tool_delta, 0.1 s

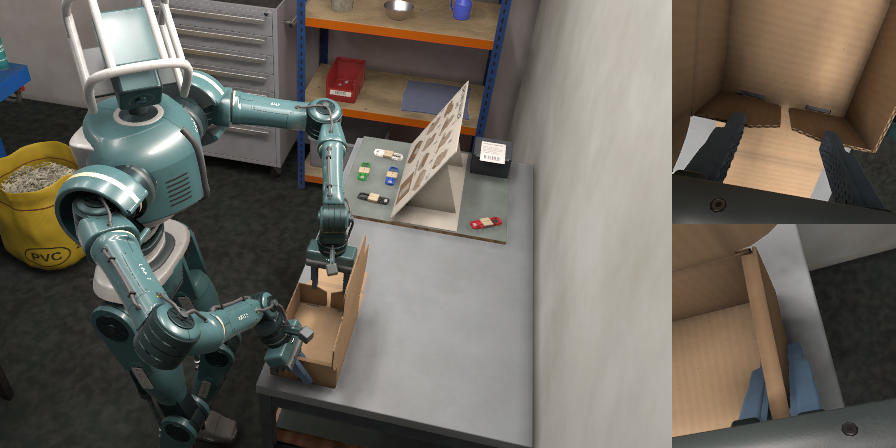R -22 1153 882, 50 86 -14, -26 -1 -97, 9. L 24 1094 1102, -1 100 0, -97 -1 24, 64. Base. Camera 1174, 2 63 77, 100 -3 0

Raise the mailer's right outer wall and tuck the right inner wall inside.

R494500510496503501491 L484502500498499489503 B500500500
